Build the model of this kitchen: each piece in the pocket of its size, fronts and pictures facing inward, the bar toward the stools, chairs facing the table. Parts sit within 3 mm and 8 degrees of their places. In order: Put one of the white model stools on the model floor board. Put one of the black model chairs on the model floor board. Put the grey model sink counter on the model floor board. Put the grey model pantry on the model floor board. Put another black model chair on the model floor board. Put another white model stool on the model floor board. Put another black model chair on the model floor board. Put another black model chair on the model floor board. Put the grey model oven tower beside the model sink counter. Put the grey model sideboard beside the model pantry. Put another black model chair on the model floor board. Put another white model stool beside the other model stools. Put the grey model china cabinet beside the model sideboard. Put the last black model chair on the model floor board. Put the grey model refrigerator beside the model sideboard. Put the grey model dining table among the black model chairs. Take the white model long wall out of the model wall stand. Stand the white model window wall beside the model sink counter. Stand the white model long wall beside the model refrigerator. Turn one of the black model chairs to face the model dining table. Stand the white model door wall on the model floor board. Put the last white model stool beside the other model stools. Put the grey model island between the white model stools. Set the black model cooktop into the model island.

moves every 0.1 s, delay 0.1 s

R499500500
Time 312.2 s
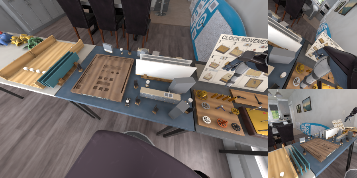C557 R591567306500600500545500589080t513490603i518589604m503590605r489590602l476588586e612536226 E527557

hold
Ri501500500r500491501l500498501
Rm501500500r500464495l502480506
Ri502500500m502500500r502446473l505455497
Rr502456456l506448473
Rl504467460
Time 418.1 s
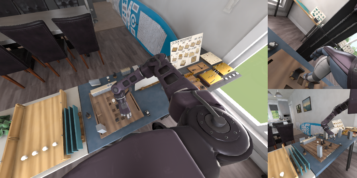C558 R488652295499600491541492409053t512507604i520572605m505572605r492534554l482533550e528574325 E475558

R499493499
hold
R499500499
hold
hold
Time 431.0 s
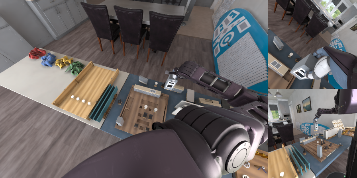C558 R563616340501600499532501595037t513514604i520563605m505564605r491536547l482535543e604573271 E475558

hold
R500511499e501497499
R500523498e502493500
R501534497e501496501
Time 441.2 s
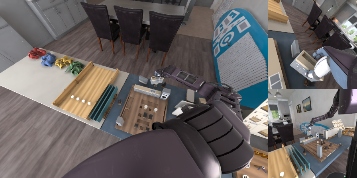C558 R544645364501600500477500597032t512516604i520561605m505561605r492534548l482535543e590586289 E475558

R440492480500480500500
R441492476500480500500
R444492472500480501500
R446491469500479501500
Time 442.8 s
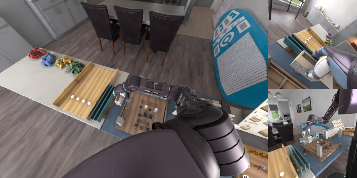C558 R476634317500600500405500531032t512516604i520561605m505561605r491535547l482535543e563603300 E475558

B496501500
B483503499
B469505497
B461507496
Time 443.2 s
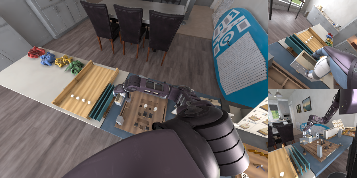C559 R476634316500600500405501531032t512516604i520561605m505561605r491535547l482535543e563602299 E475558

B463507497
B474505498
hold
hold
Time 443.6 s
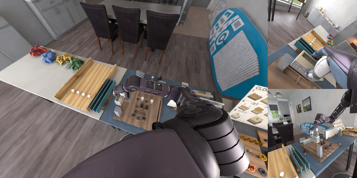C558 R476633318500600501405500531032t512516604i520561605m505561605r491535547l482535543e562603303 E475558

R498502506
hold
hold
hold
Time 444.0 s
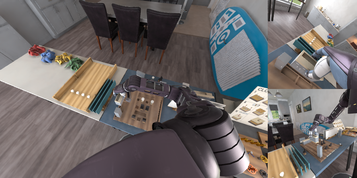C558 R476634317500600500405500531032t512516604i520561605m505561605r491535547l482535543e563602299 E475558

hold
hold
R499503501
R498507500
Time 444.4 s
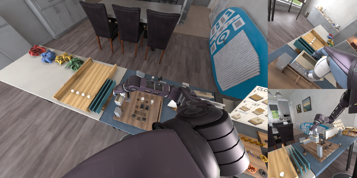C558 R476634317500600500405500531032t512516604i520561605m505561605r491535547l482535543e563603300 E475558

R498516499
R498526500
R499539500
R499547500
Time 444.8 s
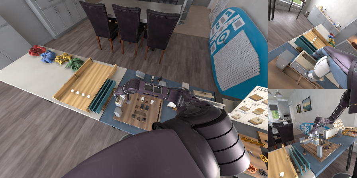C558 R475643318500600500405500531032t512516604i520561605m505561605r491535547l482535543e563605298 E475558

R500547499
R500542499
R500532499
R499520499
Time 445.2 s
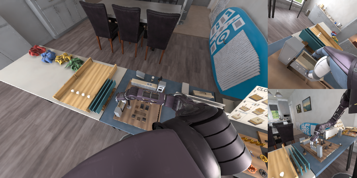C558 R476662317500600500405500531032t512516604i520561605m505561605r491535547l482535543e561609292 E475558

R499510499
R499503499
hold
hold
R500500498499500500500
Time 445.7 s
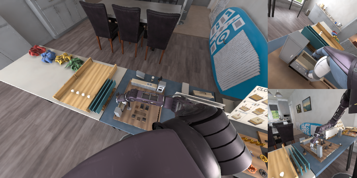C558 R475666317500600500405500531032t512516604i520561605m505561605r491535547l482535543e560611291 E475558

R501501498
R501504498
R500505499
R499505499t503522494r500501500
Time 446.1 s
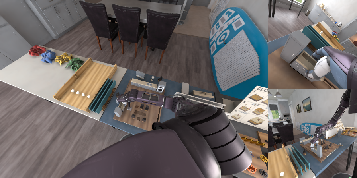C558 R476667317500600499405500531032t512516604i520561605m505561605r491535547l482535543e560611291 E475558

R499504500
R499503500
R499503500
hold
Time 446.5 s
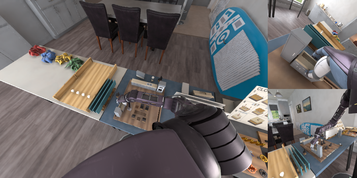C558 R476669317500600499405500531032t513516604i520561605m506561605r491536547l482535543e560611290 E475558

hold
hold
R500501500t501512498i499494499m500495499
R500503500t500499500i500499500m500499500
Rt500498500i500502500m500502500
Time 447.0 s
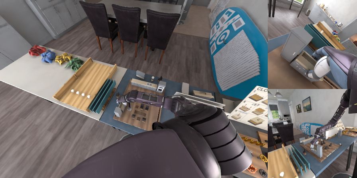C558 R476670317500600499405500531033t513516604i520562605m506562606r491536547l482535543e560612290 E475558

Rt500496500i500504500m500504500
Rt500495500i500507500m500507500r500500501l500500501
R499500499i500505500r500499504l500498504
Rt500498500m500503500r500499503l500499503
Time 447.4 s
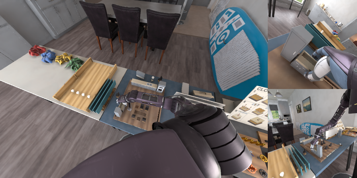C558 R476670317500600499405500531043t513511605i520567606m506567606r491536548l482535543e559612290 E475558

R499493499r500499505l501498504
R499478499t500501500r500500503l500500502
R497465504500500501500
R492459511500499503500r500500502l500500501
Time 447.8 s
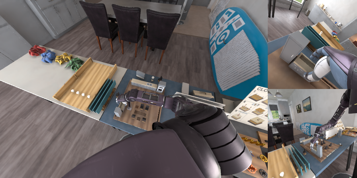C558 R476664317500600499405500531046t513510604i520568606m506569606r491535553l482534548e560611291 E475558

R488463518501498503500l500500501
R485473521502497504500
R487484518502497503500l500500501
R493493509r500499501
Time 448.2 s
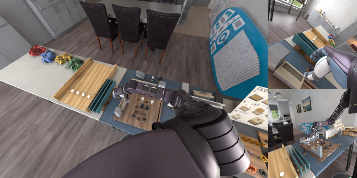C558 R471651325495600501404494528045t513510604i520568606m506569606r491535554l481534549e559607297 E475558

Rl501500501
hold
hold
Rl500499500
hold
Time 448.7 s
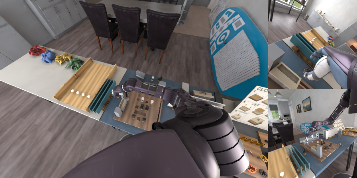C558 R470650326494600502404494527045t513510604i520568606m506569606r491534555l482533550e558606299 E475558

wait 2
B504499500
R499500499 B515497501
B529494503
B538493504
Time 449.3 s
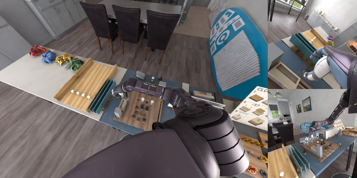C558 R470649327494600502404494527045t513510604i520568606m506569606r491534555l482533550e557606301 E475558

B538493503
B527495502
hold
R501497492501500501500
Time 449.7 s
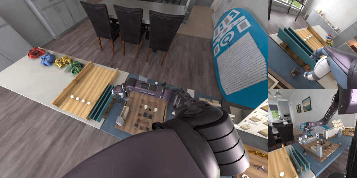C559 R470650325494600501404494527045t513510604i520568606m506569606r491534555l482533550e558606296 E475558

hold
hold
hold
R499501503
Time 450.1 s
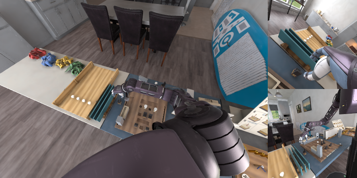C558 R469649327493600502404493527045t513510604i520568606m506569606r491534555l482533550e557606300 E475558

hold
hold
hold
hold
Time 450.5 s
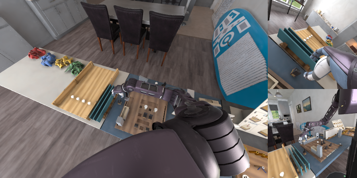C558 R470650326493600502404493527045t513510604i520568606m506569606r491534555l482533550e558606299 E475558

R499514500t500502500i500498500m500497500
R499529499t500512500i500488500m500487500
R500541498
R499545499t500508500m500495500
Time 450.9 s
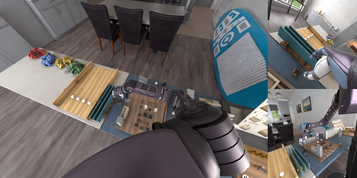C558 R470656326494600502404493527039t513513605i520565606m506565606r491534555l482533550e557607297 E475558

R499538499t500506499i499496499m499496499
R499526499t500503500i500497500
R500512500t500505499i500496499m500495499
Rt501512496i499493498m500493497r500500498l501501498
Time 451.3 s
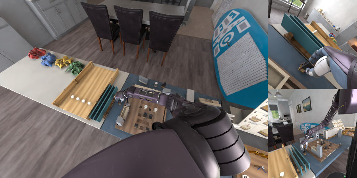C558 R470671326493600501404493527020t513523604i520556605m505556605r491534555l482533550e553611294 E475558

R500500499t500503500i500498500m500499500r500501500l501500500
Rt499497501i500502501m500502501r500500501l500500501
hold
Rl500500501
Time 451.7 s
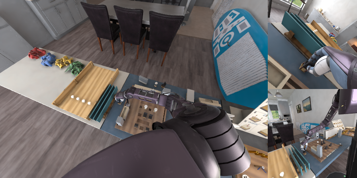C558 R470672326493600502404493527012t513528604i519552605m505553604r492534555l482533549e553611294 E475558

Rt500504500i500495500m500495500
Rm500495500
Ri500495500m500495500
Rt500504500i500495500m500495500
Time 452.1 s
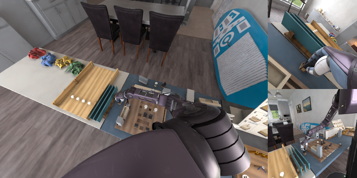C558 R470672326493600502404493527010t513528604i520551605m505551605r492534556l482533550e553611294 E475558

Ri500495500m500495500
R499500499500499500500t500503500i500494500m500495500
Rt500501500i500496500m500499500
Rt501506498i499497498m500498498r500500499l500500499
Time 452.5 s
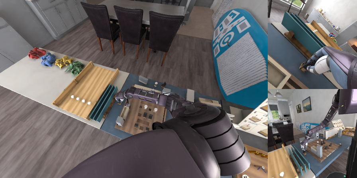C558 R470672326493600502404493527004t513530605i520546606m505546606r492534556l482533550e553611294 E475558

Rt501511496i499496497m500497497r500500497l500500498
Rt502514495i499495497m500495497l501500498
R500492499l501500498
R500478499i498494498m499494498r500500498l501501498
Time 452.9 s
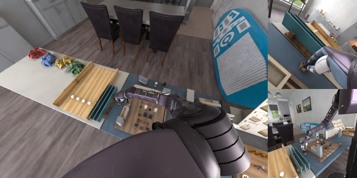C558 R470672326493600502404493526002t513532604i520546605m506546605r492534554l482533548e553611294 E475558

R502465498500497500500r500500498
R505457497500494500500t501511496i498493497r500500498l500500498
R509458494500490500500
R512464492500486499500r500500498l500500498
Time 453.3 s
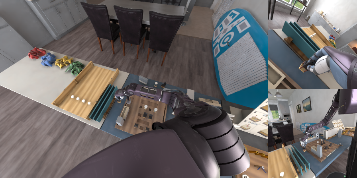C558 R471659326493600502403493522001t513532604i520546605m505546605r492534552l482534546e558607297 E475558

R516474489500482499500
R520482487499479500500
R523490485499475500500i499494498r500501498l500501498
R527496483499471500500
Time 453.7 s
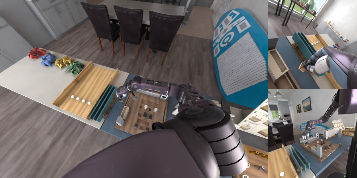C558 R478647321494600500400494498001t513532604i520545605m505546605r492533550l482534545e566598303 E475558

R529499482499469500500
R530500482500468500500
R529501481500468500500r500501499l500501500
R529501481499468500500
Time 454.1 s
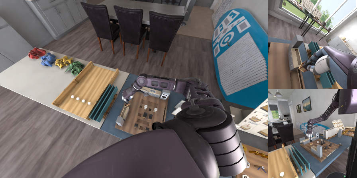C558 R490646314494600498410494456001t513532604i520546605m505546605r492534548l482535543e572592304 E475558

R530502482499468499500
R529504482499468499500e503493503
R527509483499470500500e501490507
R523514486499475500500e499490508
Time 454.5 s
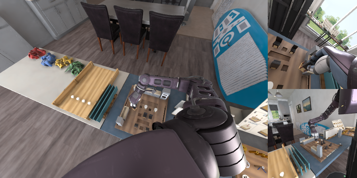C558 R503647306496600495440494420001t513532604i520546605m505546605r492535547l482535543e575589304 E475558

R517522489500481499500e495495507
R510531493500488499500e491504503
R504533496500494500500e490511500
R501527498
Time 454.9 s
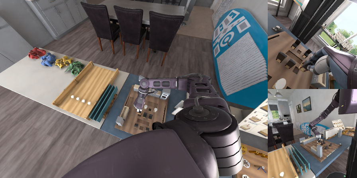C558 R511656302498600494465493406001t513532604i520546605m505546605r492535547l482535543e573587307 E475558

R500518499
hold
hold
hold
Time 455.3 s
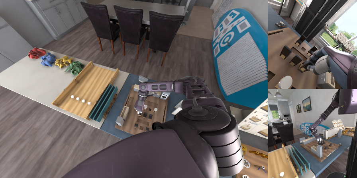C558 R511664301498600493467493406001t513532604i520546605m505546605r492535547l482535543e570590306 E475558

hold
R500503499501500501500
R501506499502500502500
R500506499
R499504499
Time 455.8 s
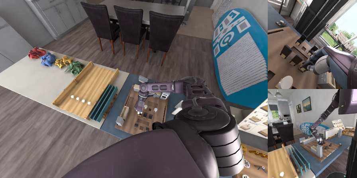C558 R511666301496600495467494406001t513532604i520546605m505546605r492535547l482535543e571591306 E475558

R498504499
R498504499i498493497m500494497r499501499
R499502499
hold
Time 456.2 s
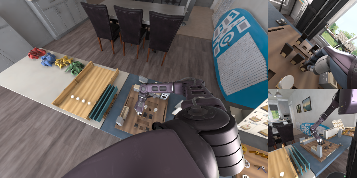C558 R511668301496600495467494406001t513532604i520545605m505546605r492535547l482535543e570592305 E475558

hold
R500501499t501506498i499497499m500497499
R499503499t500501500i501500500m499500500
Rt500498500i500502500m500502500
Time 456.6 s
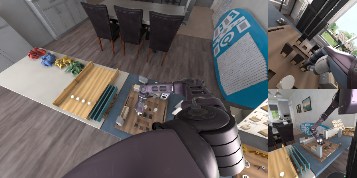C558 R511668301496600495467494406002t513531604i520546605m506546605r491536547l482536543e570592305 E475558

Rt500496500i500504500m500505500
Rt500496500i500504500
Rt500497500
Rt500499500i500504500m500503500r500499503l501498502
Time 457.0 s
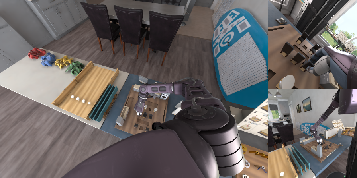C558 R511669301496600495467494406010t513527604i520549605m506550605r491536547l482536543e570592305 E475558

R500492500t500490500i500512500m500511500l500499502
R500479500t500489500i499513500m500512500r500498506l500499504
R501471502500503500500t500490500r500499503l500499502
R504470507500507500500l501498503
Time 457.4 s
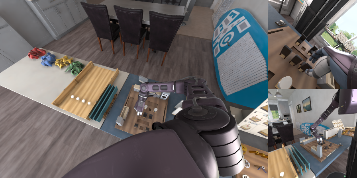C558 R511663301496600495467494406030t513518604i520561605m506561605r491534551l481534546e571590306 E475558

R509475516500514500500r500500502l501499503
R515483526500523500500l501500503
R519491532500528499500l500500502
R521496536500531499500r500500502
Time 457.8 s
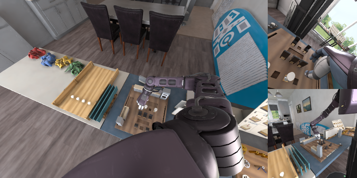C558 R516654310495600497443494418035t512515604i520563605m506563605r491534554l482533549e579583304 E475558

R520499537501532499500
R521500536501532499500
R521500536500532499500
R521500536500531499500
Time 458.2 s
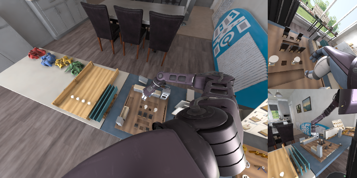C558 R525653326496600499412496452036t512515604i520563605m506563605r491534555l482533550e586578301 E475558

R521500537501532499500e507491497
R521500537501532499500
R520499537500532499500
R521499537500532499500
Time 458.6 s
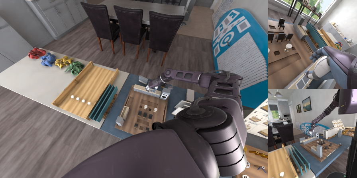C558 R535654342497600501400497497036t512515604i520563605m506563605r491534555l482533550e589574299 E475558

R521500536500532498500
R521500536500532498500
R520501536500531499500
R519504536500531499500
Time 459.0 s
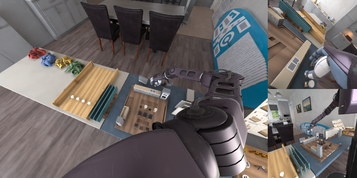C558 R544653358499600501410499543036t512515604i520563605m506563605r491534555l482533550e589574299 E475558

R517510533500528499500
R513516526500523499500
R509522518500516499500e483514509
R505525511500509500500
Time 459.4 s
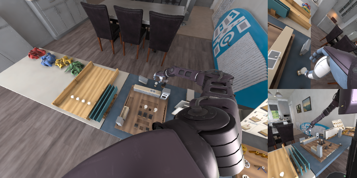C558 R552659371500600500433500574036t512515604i520563605m506563605r491534555l482533550e585577302 E475558

R501521505500505500500
hold
R499502498501500499500
R499500498
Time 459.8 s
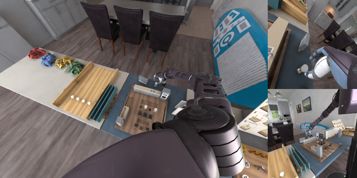C558 R553666373499600499438500578036t512515604i520563605m506563605r491534555l482533550e580583304 E475558

hold
R498503499500502500500
R499510498500507500500
R499515498500508500500
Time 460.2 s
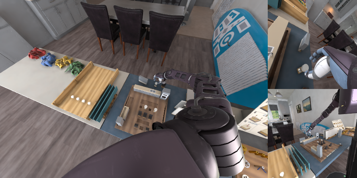C558 R553667373500600500440500580036t512515604i520563605m506563605r491534555l482533550e579583304 E475558

R499517499
R499514499
R499507499
hold
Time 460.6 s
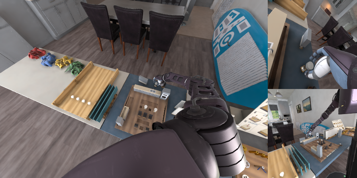C558 R553674373499600500444500583036t512515604i520563605m506563605r491534555l482533550e576588303 E475558

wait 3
R499498499
hold
R499498499
hold
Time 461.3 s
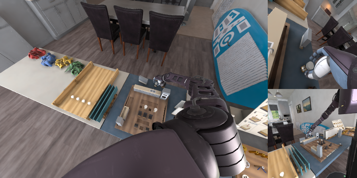C558 R553674373500600500444500583036t512515604i520563605m506563605r491534555l482533550e576588303 E475558

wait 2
Rt500512500i500488500m500488500
Rt500504500i500498500m500498500
Rt500503500i500496500m500496500
Rt500504500i500495500m500495500
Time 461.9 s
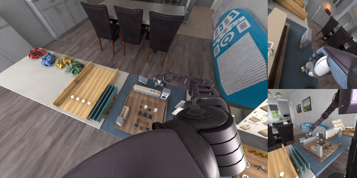C558 R553673373500600500444500583024t512521604i520558606m506558606r491534555l482533550e576588303 E475558

Rt500504500i500494500m500494500
Rt500504500i500494500m500495500
Rt500503499i500498499m500498499
Rt501510497i500496498m499495497r500500499l501501499
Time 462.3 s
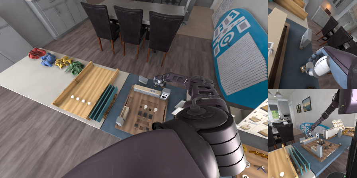C558 R553673373500600500444500583019t512522605i520554606m506554606r491534555l482533550e576588303 E475558

Rt501515495i499494497m499493496r500500497l501500498
Rt501516495
R499491499t501515496i499493499m500492498l501500498
R498476498t501514496m500492497r500500498l501500498
